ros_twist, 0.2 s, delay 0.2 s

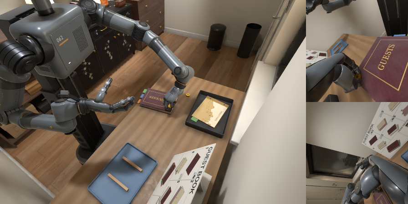R 429 -170 364, 41 89 21, 87 -32 -38, 96, tips 17 -13 122, 29 106 123, 6 107 125, -18 107 121. L 575 76 47, 2 0 -100, 51 86 1, 14, tips 17 -32 123, 25 -62 125, 6 -62 124, -14 -43 56. Camera 716 -586 812, -24 64 -73, 95 30 -5

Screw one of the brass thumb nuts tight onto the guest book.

right_twist: {linear: {x: 0.000, y: -0.001, z: 0.000}, angular: {x: 0.00, y: 0.00, z: 0.00}}
right_gripper: {position: 0.096}
right_thumb: {thumb_x: 0.000, thumb_y: 0.000, thumb_z: 0.000}
right_index: {index_x: 0.000, index_y: 0.000, index_z: 0.000}
right_middle: {middle_x: 0.000, middle_y: 0.000, middle_z: 0.000}
right_ring: {ring_x: 0.000, ring_y: 0.000, ring_z: 0.000}
left_twist: {linear: {x: 0.000, y: -0.001, z: 0.000}, angular: {x: 0.03, y: -0.01, z: -0.04}}
left_gripper: {position: 0.016}
left_thumb: {thumb_x: 0.000, thumb_y: 0.045, thumb_z: 0.010}
left_index: {index_x: 0.000, index_y: -0.030, index_z: 0.005}
left_middle: {middle_x: 0.000, middle_y: -0.025, middle_z: 0.005}
left_ring: {ring_x: 0.000, ring_y: 0.000, ring_z: 0.000}
